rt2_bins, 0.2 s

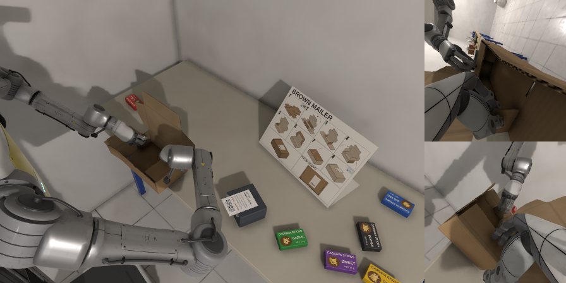R 549 27 947, 35 6 -93, -12 99 2, 62, tips 12 13 134, 26 94 136, 7 89 135, -11 90 131. L 525 272 897, 62 -1 -79, -6 100 -6, 0, tips 16 -33 133, 23 -46 132, 6 -46 132, -11 -52 131. Base. Camera 192 -645 1890, 43 53 -73, 77 -64 -1

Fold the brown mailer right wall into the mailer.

0 128 124 130 128 128 128 104 128 128 128 128 127 128 128 128 128 128 128 128 128 128 128 128 128 128 255 128 128 128 128 128 128 128 128 128 128 128 128 128 128 128
